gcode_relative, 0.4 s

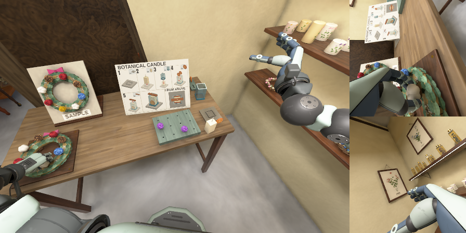R 554 -205 498, 80 60 0, 55 -74 39, 81, tips 13 -10 103, 18 89 104, 3 90 105, -11 90 102. L 284 612 71, 22 46 -86, -92 39 -3, 30, tips 12 -17 104, 21 -59 106, 5 -60 105, -8 -36 47. Base. Camera 129 11 674, 63 7 -77, 11 -99 0

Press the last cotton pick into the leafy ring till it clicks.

T1 G91 G1 X-0.5 Y-0.6 Z0.1
T2 G91 G1 X0.3 Y0.2 Z-1.8 A0.0 B0.0 C0.0 S32.0
T2 M100 (thumb) -0.1 5.6 -0.6
T2 M100 (index) 0.5 -3.2 0.0
T2 M100 (middle) 0.2 -3.3 0.1
